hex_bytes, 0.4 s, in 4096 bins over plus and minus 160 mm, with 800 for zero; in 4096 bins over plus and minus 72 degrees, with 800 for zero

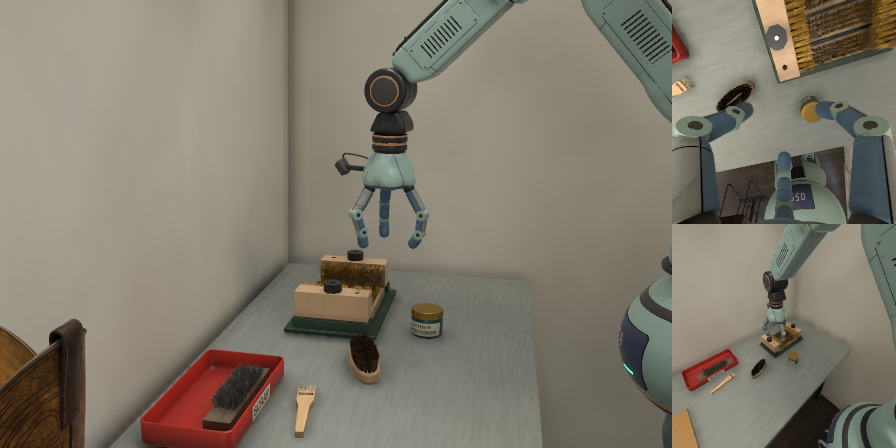R 93 336 1284, 0 100 0, 86 0 52, 80, tips 0 -47 147, 42 24 146, -41 24 146. Base. Camera 529, 0 24 97, 100 -1 0

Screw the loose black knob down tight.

done
